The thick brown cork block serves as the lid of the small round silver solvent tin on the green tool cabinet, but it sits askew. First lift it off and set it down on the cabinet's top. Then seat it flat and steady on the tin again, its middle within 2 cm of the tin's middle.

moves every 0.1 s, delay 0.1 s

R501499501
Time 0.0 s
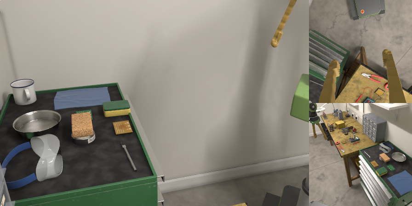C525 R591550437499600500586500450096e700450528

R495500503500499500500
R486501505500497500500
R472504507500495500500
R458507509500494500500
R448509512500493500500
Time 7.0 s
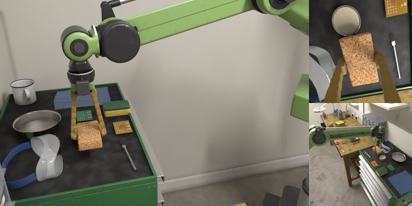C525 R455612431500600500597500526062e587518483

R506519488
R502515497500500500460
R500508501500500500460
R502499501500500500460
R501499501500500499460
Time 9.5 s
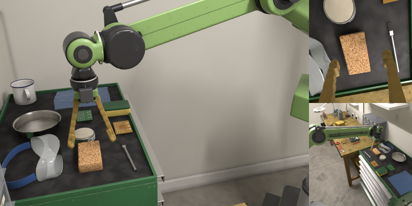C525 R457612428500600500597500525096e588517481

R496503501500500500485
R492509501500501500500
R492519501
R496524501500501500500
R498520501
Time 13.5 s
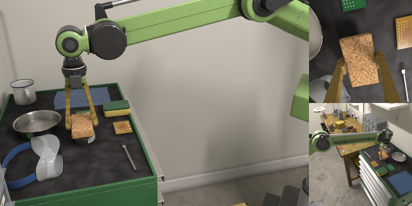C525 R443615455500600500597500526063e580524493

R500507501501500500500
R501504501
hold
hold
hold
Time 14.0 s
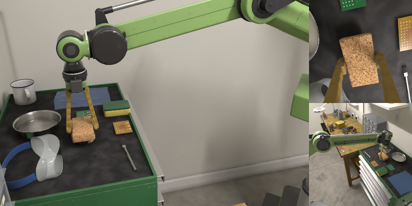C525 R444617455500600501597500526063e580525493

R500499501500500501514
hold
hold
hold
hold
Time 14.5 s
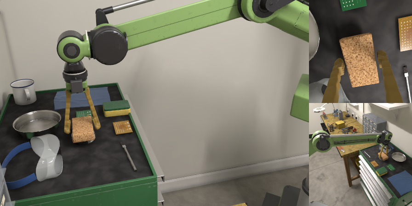C525 R443618455499600501597501526077e580525493

hold
R500494501499500500519
R500486501
R503472502
R506458502
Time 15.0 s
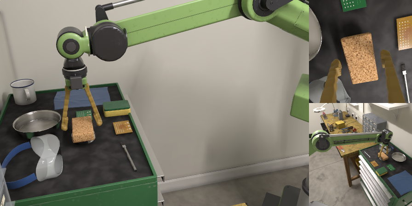C525 R444612455499600500597501526096e581522493

R511452504
R517456506
R518466506
R515477505
R509488503
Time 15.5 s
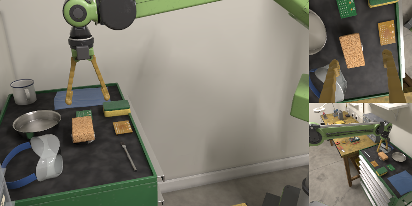C525 R451592457499600500597501526096e589507496

R504495502
hold
hold
hold
hold
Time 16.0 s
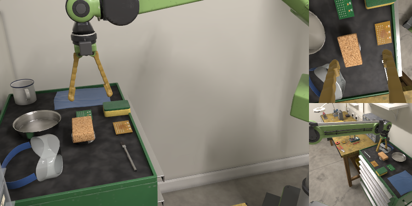C525 R452591458499600500597501526096e590505496

hold
hold
hold
hold
hold
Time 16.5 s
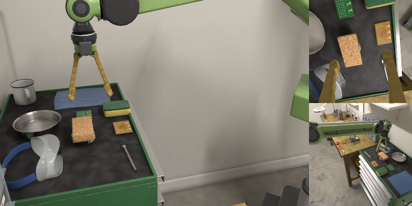C525 R452591458499600500597501526096e590505496

hold
hold
hold
hold
hold
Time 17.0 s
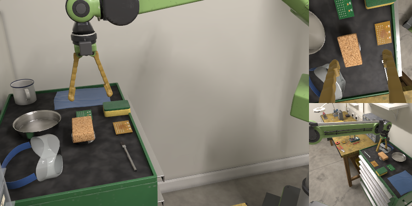C525 R452591458499600500597501526096e590505496

hold
hold
hold
hold
hold
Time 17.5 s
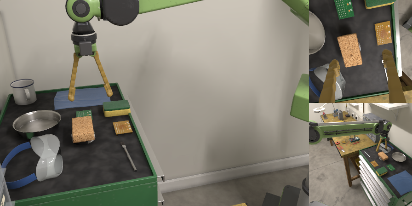C525 R452591458499600500597501526096e590505496

done
